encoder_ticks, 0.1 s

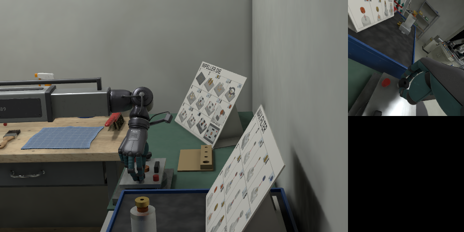R joints 31 89 152 -36 -99 105, 517 -414 989, 1 -1 -100, -75 -66 0, 21, tips 13 30 121, 25 65 123, 6 66 123, -8 29 64, -17 31 56. Torso joints 700. Base. Camera -135 -1651 1573, 51 81 -28, 84 -54 -4
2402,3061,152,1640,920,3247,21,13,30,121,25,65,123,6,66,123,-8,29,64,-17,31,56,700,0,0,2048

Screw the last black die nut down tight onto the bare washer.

2403,3061,160,1649,896,3278,5,22,59,108,21,49,118,5,49,116,-8,29,62,-16,31,57,700,0,0,2048
